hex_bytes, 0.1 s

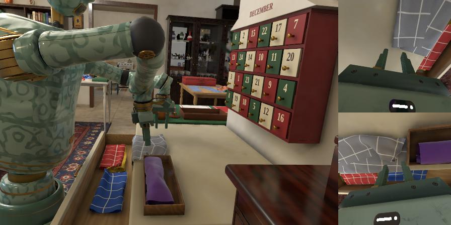R -66 298 860, 12 99 11, 25 8 -97, 35. L -19 314 1125, 0 100 -1, -99 0 -10, 36. Base. Camera 1118, 1 21 98, 100 -6 0

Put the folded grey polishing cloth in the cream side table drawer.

82180C7FC7ED7CC74EAD68087F9806800800800AC4800800800
